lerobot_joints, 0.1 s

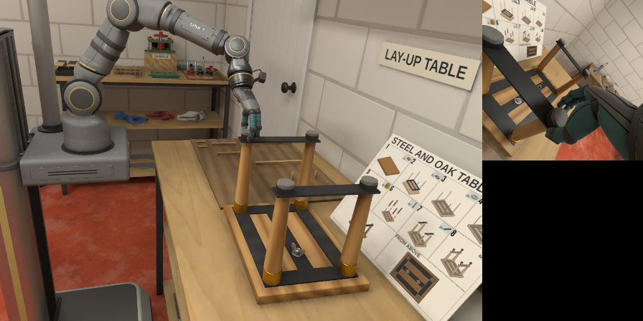R joints 2 23 -28 88 -26 55 72, 469 -278 259, -1 1 -100, 5 -100 -1, 39, tips 13 13 104, 20 65 105, 5 64 104. Torso joints 583. Base. Camera 167 -1115 571, 30 87 -40, 95 -29 9
{"j1.pos": 2.3, "j2.pos": 22.8, "j3.pos": -27.6, "j4.pos": 88.1, "j5.pos": -25.7, "j6.pos": 55.4, "j7.pos": 72.4, "grip.pos": 49, "thumb_x.pos": 13.2, "thumb_y.pos": 12.8, "thumb_z.pos": 104.1, "index_x.pos": 20.3, "index_y.pos": 64.5, "index_z.pos": 105.2, "middle_x.pos": 4.5, "middle_y.pos": 64.4, "middle_z.pos": 104.4, "t1.pos": 583.2, "forward.pos": 0.0, "left.pos": 0.0, "turn_left.pos": 0.0}

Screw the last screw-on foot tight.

{"j1.pos": 15.5, "j2.pos": 13.2, "j3.pos": -18.1, "j4.pos": 99.3, "j5.pos": -12.6, "j6.pos": 34.1, "j7.pos": 27.6, "grip.pos": 49, "thumb_x.pos": 13.5, "thumb_y.pos": 12.1, "thumb_z.pos": 104.1, "index_x.pos": 20.2, "index_y.pos": 65.2, "index_z.pos": 105.1, "middle_x.pos": 5.5, "middle_y.pos": 65.4, "middle_z.pos": 104.4, "t1.pos": 583.2, "forward.pos": 0.0, "left.pos": 0.0, "turn_left.pos": 0.0}
